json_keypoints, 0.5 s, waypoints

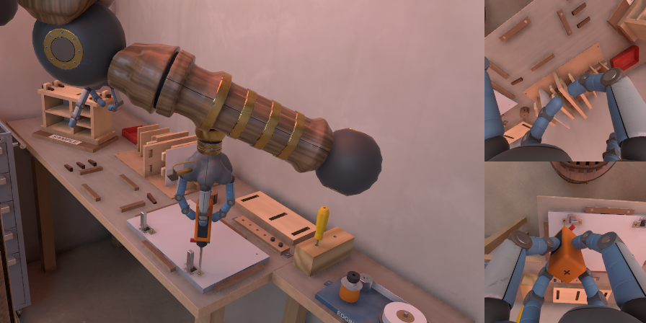R 449 -105 205, 0 0 -100, 66 75 0, 34, tips 0 -26 177, 27 0 178, -1 28 178, -26 0 178. L 500 532 292, 26 18 -95, -27 96 10, 18, tips 0 19 163, 146 0 158, 0 -19 163, -145 0 159. Base. Camera -194 -890 822, 63 66 -41, 75 -66 10
{"right": {"points": [449.6, -105.2, 325.2, 431.4, -125.6, 205.3, 467.4, -85.1, 205.1], "thumb": [0.0, -25.6, 177.0], "index": [27.5, 0.4, 177.8], "middle": [-0.5, 28.2, 178.1], "ring": [-26.4, 0.1, 178.0]}, "left": {"points": [468.8, 510.4, 405.8, 494.3, 549.9, 293.8, 504.8, 513.2, 289.8], "thumb": [0.0, 18.8, 163.1], "index": [145.9, 0.0, 157.5], "middle": [0.4, -19.1, 163.1], "ring": [-144.8, 0.1, 158.8]}, "base": [0.0, 0.0, 0.000]}

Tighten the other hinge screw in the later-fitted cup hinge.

{"right": {"points": [468.9, -102.4, 344.6, 453.9, -116.0, 224.7, 483.0, -89.3, 224.5], "thumb": [0.0, 13.2, 147.3], "index": [-27.7, -0.2, 128.6], "middle": [0.4, -27.9, 128.2], "ring": [28.5, 0.0, 128.0]}, "left": {"points": [468.8, 510.5, 405.7, 494.3, 550.1, 293.7, 504.8, 513.3, 289.6], "thumb": [0.0, 18.9, 163.1], "index": [145.8, 0.0, 157.6], "middle": [0.4, -19.2, 163.1], "ring": [-146.4, 0.1, 157.9]}, "base": [0.0, -0.1, 0.000]}
